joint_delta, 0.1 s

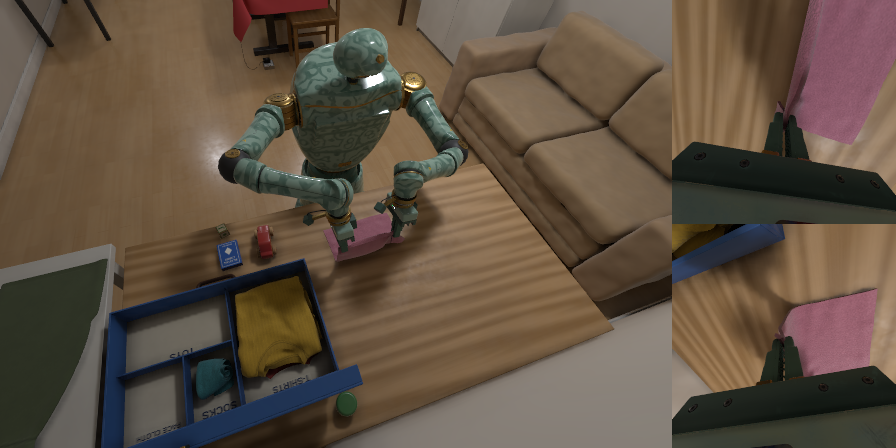R joints 120 39 -94 97 -120 96 120, 625 -170 866, 24 9 -97, -97 2 -24, 4. L joints 101 9 -67 83 111 -126 22, 621 4 866, 24 -7 -97, -97 -1 -24, 6. Torso joints 135. Base. Camera 1031 -356 1677, -51 20 -84, 31 95 4

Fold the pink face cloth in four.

R508542497610454487579498 L499528476613482502580499 B500500500
